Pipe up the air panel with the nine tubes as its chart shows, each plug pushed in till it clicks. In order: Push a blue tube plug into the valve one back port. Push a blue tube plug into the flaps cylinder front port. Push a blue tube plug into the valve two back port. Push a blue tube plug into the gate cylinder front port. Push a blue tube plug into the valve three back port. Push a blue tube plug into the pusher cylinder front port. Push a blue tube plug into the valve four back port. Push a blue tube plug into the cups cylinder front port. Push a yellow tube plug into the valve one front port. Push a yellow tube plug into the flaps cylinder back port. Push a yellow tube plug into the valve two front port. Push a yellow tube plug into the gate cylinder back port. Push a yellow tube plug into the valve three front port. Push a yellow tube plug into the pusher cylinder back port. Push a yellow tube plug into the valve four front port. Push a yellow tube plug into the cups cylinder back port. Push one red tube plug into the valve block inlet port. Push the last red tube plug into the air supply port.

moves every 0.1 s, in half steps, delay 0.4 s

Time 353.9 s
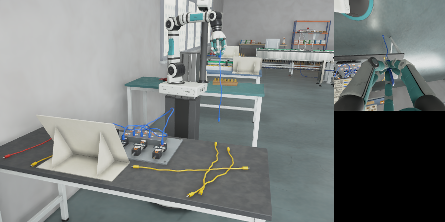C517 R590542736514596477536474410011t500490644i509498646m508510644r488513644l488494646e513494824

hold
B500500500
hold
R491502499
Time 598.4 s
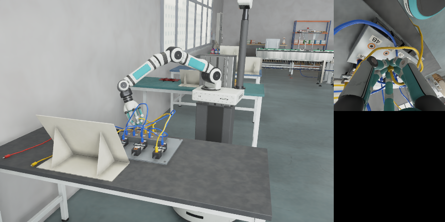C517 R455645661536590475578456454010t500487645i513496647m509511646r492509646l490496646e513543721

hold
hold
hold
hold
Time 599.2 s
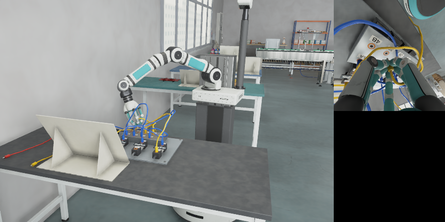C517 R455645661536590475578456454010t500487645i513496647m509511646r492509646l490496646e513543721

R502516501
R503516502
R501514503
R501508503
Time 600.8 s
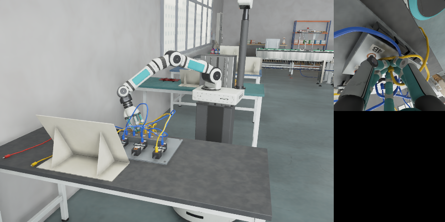C517 R456653661537590476577456454010t500488644i513497647m509512646r492509646l490497646e511549719

R502502504
R502496504
R502492504
hold
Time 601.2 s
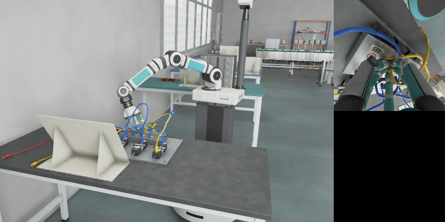C517 R456653661537590476577456454010t500488644i513497647m509511646r492509646l490497646e511549719

R501492503
hold
hold
hold
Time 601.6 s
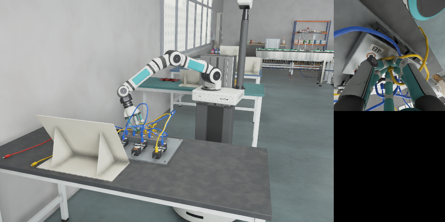C517 R456653661537590477577456454010t500488644i513496647m509511646r492509646l490496646e511548719

hold
hold
hold
hold
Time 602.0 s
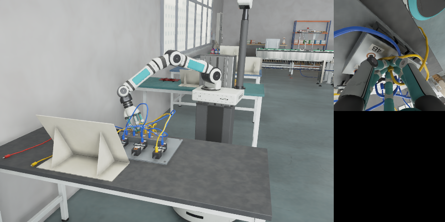C517 R456653661537590477577456454010t500488644i513496647m509511646r492509646l490496646e511548719

hold
hold
hold
hold
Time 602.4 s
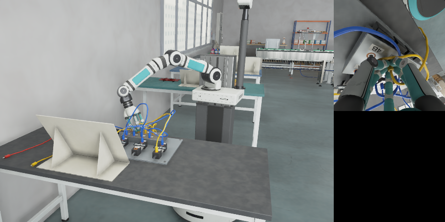C517 R456653661537590476577456454010t500488644i513496647m509511646r492509646l490496646e511548719

hold
hold
R501496503t500517488i470510476m482477478r518477478l527510477
R499500502t500504495i487504488m492490490r508491490l510504489
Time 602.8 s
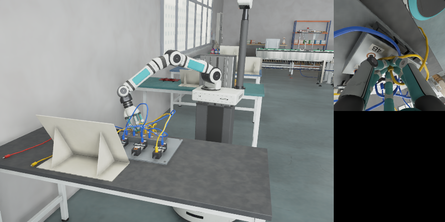C517 R456653661537590476577456454010t500488645i513496647m509511646r492509646l490496646e511548719

Rt500488501i508497498m504507499r495509499l489497499
Rt500483502i516495500m509514501r490516501l481495501
Rt500481503i517494501m510515502r489517502l479494503
Ri512496502m508514502r492512502l487496502
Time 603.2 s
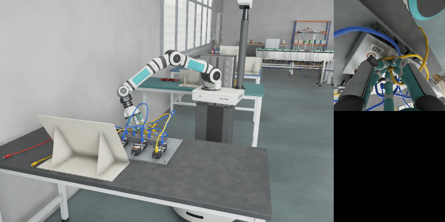C517 R456653661537590476577456454010t500487644i513496647m509511646r492509645l490496646e511548719

Rt500488503m506511501r497504501l495498501
Rt500489504
R506496501502500501500t500491504i501500501m502504501l501500500
R506488501502500504500t500498502i495502499m496496499r503496498l506502498
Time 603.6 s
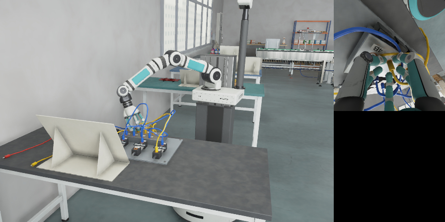C517 R455653661537590476577456454038t500475644i527491646m517521646r483523646l472491646e511548719

R503482502503500506500t500504499i490503496m493491497r506492496l510504496
R498476503503500506500t500508497i489504495m492490496r507490495l512504495
R487478511504500505500t500498501i504499501m502504502r498503502l496499502
R476486518m505509504r496506503
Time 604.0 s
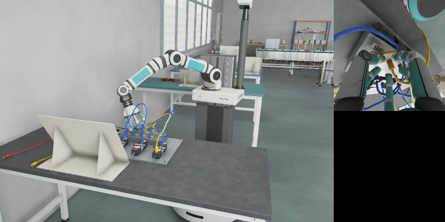C517 R455651661535591477578458453045t500470646i528491646m518525646r482525646l472491646e512547719

R465492524502500501500m507511504
R462490526m503506502
R469488521m500501500
R480488514m499498500
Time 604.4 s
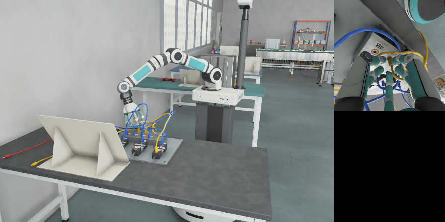C517 R452648663532592479579462452039t500471646i525492645m516522645r484522645l475492646e512545720

R490490508
hold
hold
hold
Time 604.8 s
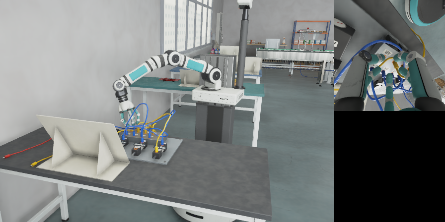C517 R445646667532593480579462452046t500470647i528491646m519526647r482524646l471491647e509549722

hold
hold
R505496499
hold
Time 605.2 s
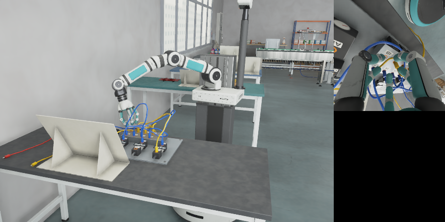C517 R444645668532593480579462452045t500469647i528491646m518525647r482525646l471491647e509549722

hold
hold
hold
hold
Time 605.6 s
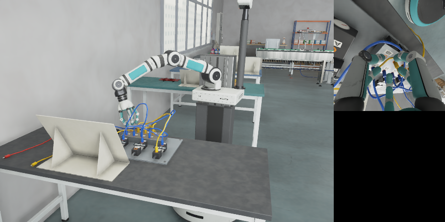C517 R445645667532593480579462452045t500469647i528491646m518525647r482525646l471491647e509549722

R502492501m499499500l501500500
R497466505t500501500m499499499l502500499
R490436508499500502500t500504498i495501498m496495497r503496498l506502497
R486406513498502508500t500501500i500500501m499499500r500500501l501500500
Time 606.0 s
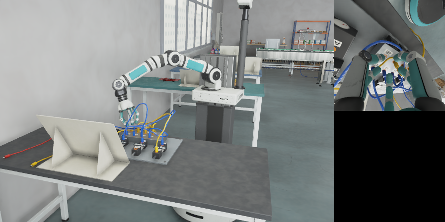C517 R445645667532593480579462452045t500469647i528491646m518525647r482525646l471491647e509549722

R487392522496504511500t500501500i499500500m499499500r501499500l501501500
R495402548497502510500t500504499i495502498m497495498r503495498l505502498
R507426578t500500501i500500501m501501500r500499500l499500500
R520462609502500497500t500499501i501500501l498499501
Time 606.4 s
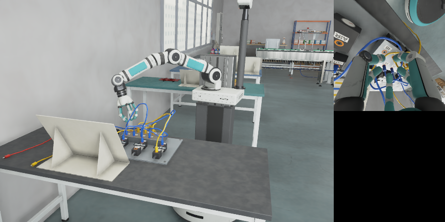C517 R442633669530593479580464452039t500472646i526491645m516522645r484523645l475492645e511542724

R529492628503498490500t500498501m502503502
R536510637503496490500
R536520637502496492500
R534546624
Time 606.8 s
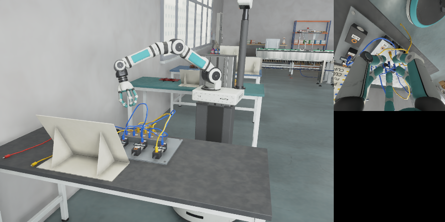C517 R442617681525594477581467452037t500473646i525492646m515521645r484521645l476492645e516530731

R531578606
R525608572501500498500
R520626542
R521634519499502495500
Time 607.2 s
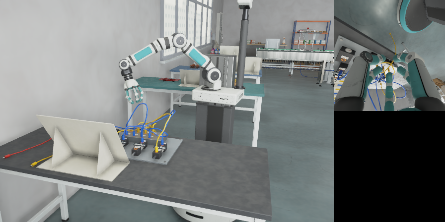C517 R451623714531593479580462453041t500472647i527491647m517523647r483522646l473491646e521520746

R526632506495504493500
R532628493493506492500
R536622486493508489500
R538620483491508488500
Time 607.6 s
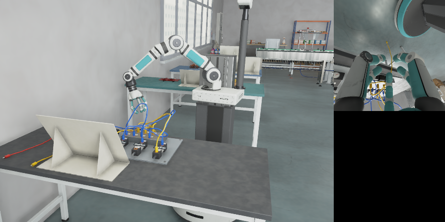C517 R456649725534591478578460452041t500472647i527491647m517523647r483522646l473491646e513528749

R538620483491508488500
R538618483491508488500
R535612483492508486500
R529590487493506489500
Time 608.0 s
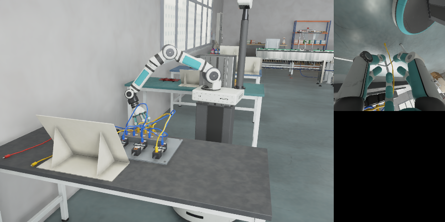C517 R463678722541586471571450451041t500472647i527491647m517523647r483522646l473491646e503546749

R521564492494504494500
R512532495497502498500
R505508499
hold
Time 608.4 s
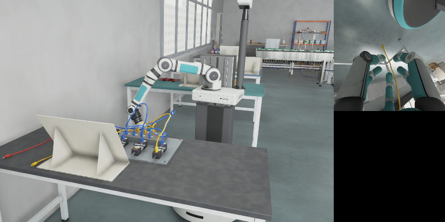C517 R470702718548580464563440451041t500472647i527491647m517523647r483522646l473491646e496567748

R502498501
R503502499
R505520487
R507540472499500497500
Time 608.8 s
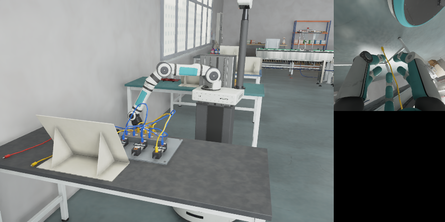C517 R472706717549579462562438452041t500472647i527491647m517523647r483522646l473491646e496571748

R509558457
R510570450499500497500
R512576447498500496500
R517574447497502498500
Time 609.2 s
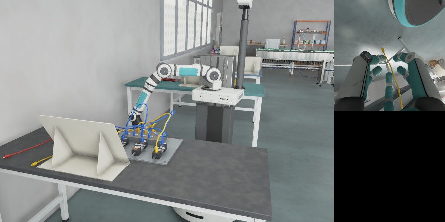C517 R472710715549578462562438452041t500472647i527491647m517523647r483522646l473491646e496573747

R527568446498502499500
R537558448
R540542456
R534526469
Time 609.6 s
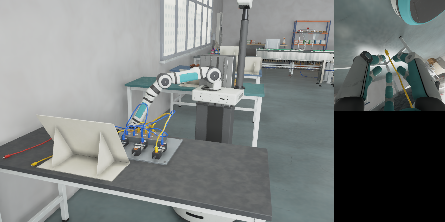C517 R475727703552576461559435453041t500472647i527491647m517523647r483522646l473491646e498595740

R521512484
R509502496498500499500
hold
hold
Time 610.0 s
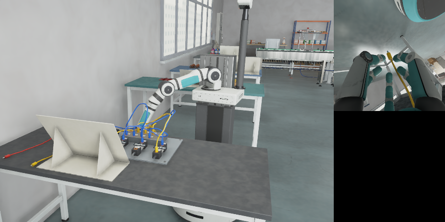C517 R482738693552576461559435453041t500472647i527491647m517523647r483522646l473491646e501603733

R514510487509500508500
R527520474518500513500
R530526473516500512500
R523528481508500507500
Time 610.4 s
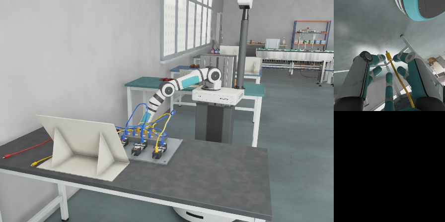C517 R483738692553575460559434453041t500472647i527491647m517523647r483522646l473491646e501604733

R521530487
R518528489
R512516495
R504504498
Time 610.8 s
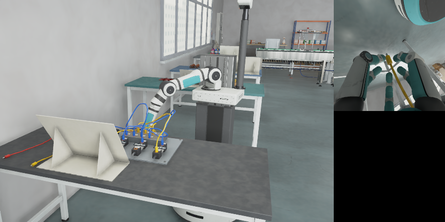C517 R488744688547582469563444447041t500472647i527491647m517523647r483522646l473491646e503603726

hold
R502498501502500501500
hold
hold
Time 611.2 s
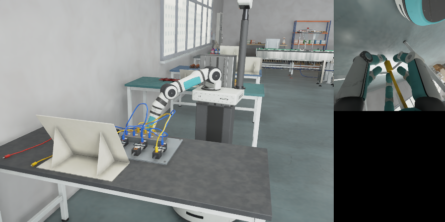C517 R491748686547583468563444447041t500472647i527491647m517523647r483522646l473491646e505606725

R498496503
R496494507
hold
hold
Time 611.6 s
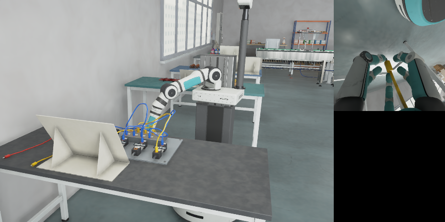C517 R491748686547583469564444446041t500472647i527491647m517523647r483522646l473491646e505606724

R500498500
hold
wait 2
Rt500504500i497501500m498497500r502498500l503501500
Rt500505500i495501500m497496500r503497500l504502500
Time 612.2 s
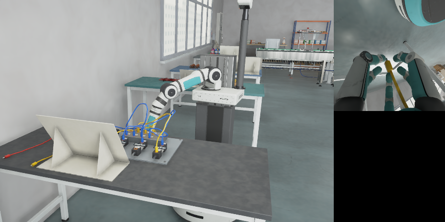C517 R490748687547583469564444446041t500472647i527491647m517523647r483522646l473491646e505606725

Rt500505500m497496500l505502500
Rt500505500i495502500m497496500r503497500l505502500
Rt500505500i495502500m497496500r502497500l505501500
Rt500505500i495502500m497495500r502496500l505501500
Rt500505500i495502500m497495500r502496500l505501500
Rt500505500i495502500m497495500r503496500l505502500
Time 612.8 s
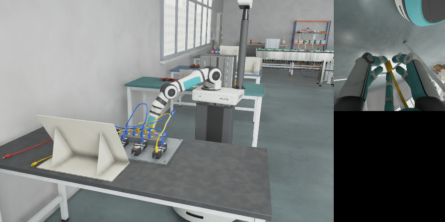C517 R490748687547583469564444446031t500477647i522493647m514519647r486520646l478493647e505606725

Rt500505500i495502500m496495500r503496500l505502500
Rt500505500i494502500m496495500l505502500
Rt500502500i494502500m499498499r503496500l505502500
Rt500500499i494502499r500500499l501500499
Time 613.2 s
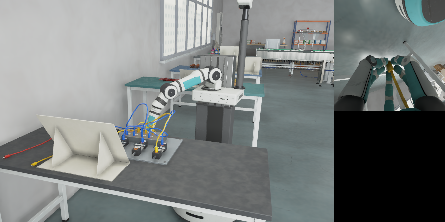C517 R490748687547583469564444446019t500484647i517495647m510514647r488515646l483494647e505606725

Rt500506497i493502496m494492495r504494497l508503496
Rt500516491i480506486m485481486r512484488l521507486
Rt500523485i471509475m480473476r519475478l531510476
Ri472509477
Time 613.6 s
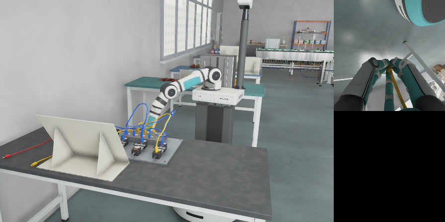C517 R490748687547583469564444446015t500486648i512496648m509512648r490513647l486496648e505606725

Rl531510476
Rt500521486i472509477m480474476
Rr519476478l531510475
Rt500522485i471510476m480473475r519475477l532510474
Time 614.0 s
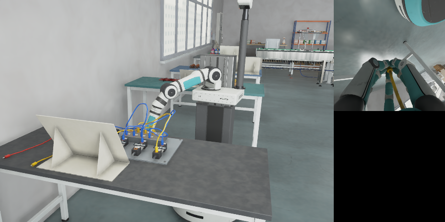C517 R490748687547583469564444446010t500489646i510497646m508510647r491512646l487496647e505606725

Ri471510475m479473473r520475476
Rt500522484i470510475l533510473
Rt500523484i470510474m479472472r520474475l534510472
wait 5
R508474518
R513448538
R516422556
R522406569
R524392570502500501500
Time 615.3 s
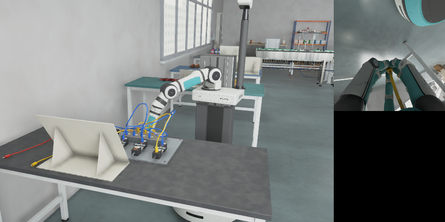C517 R490748687547583469564444446009t500489646i510497646m508509647r491511646l488496647e505606725

R524386562503504502500
R520378544507508504500
R517372526510512506500i470510475m478472472r521474475
R514368508511516509500
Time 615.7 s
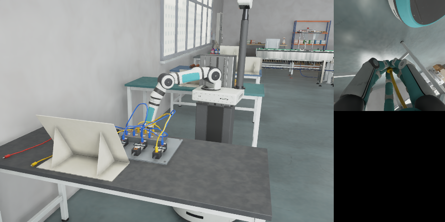C517 R494730700546583469564445446009t500489646i510497646m508509647r491511646l488496647e499578732

R510368499513518510500
R510370494513520510500
R510372494512520512500
R509372496510520511500
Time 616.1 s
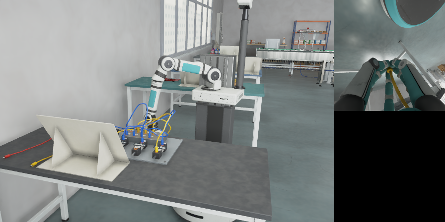C517 R498703708539587470562451438009t500489646i510497646m508509647r491511646l488496647e505547736

R510370494510518511500
R510368492509514512500
R507362483508502514500
R505356475508486514500
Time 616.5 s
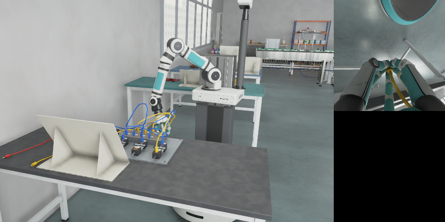C517 R499678708527592473556462427009t500489646i510497646m508509647r491511646l488496647e518526737

R505356464507468511500
R500356456508452510500
R498364452509444508500i471510476m477472471l534510471
R497374454509442505500
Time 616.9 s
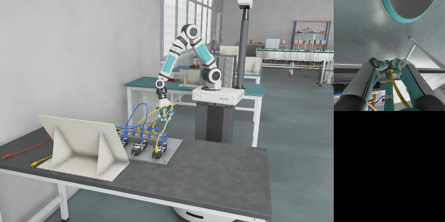C517 R501645705514597478554474420009t500489646i510497646m508509647r491511646l488496647e550501744

R497400461506452501500
R497428473504464500500t500523483i469510473m479472472r520474475l533511472
R497462485503480499500
R499486495
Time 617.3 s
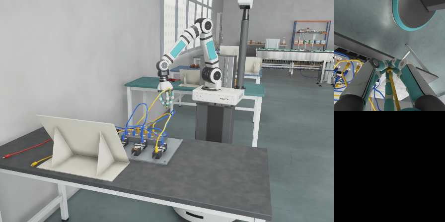C517 R501615696512599489580484443009t500489646i510497646m508509647r491511646l488496647e566496747

hold
hold
hold
hold
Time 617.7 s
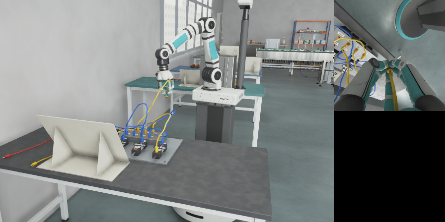C517 R501602691513599495591486461009t500489646i510497646m508509647r491511646l488496647e567495747

R498500503
hold
hold
hold
hold
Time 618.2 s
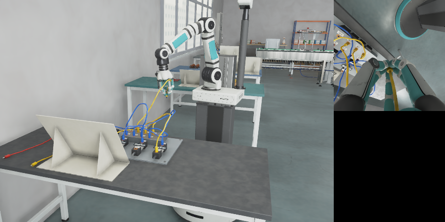C517 R501602691513599495591486461009t500489646i510497646m508509647r491511646l488496647e567495747

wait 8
B503495500
B509487500
B516478500
B521470499
B526462499
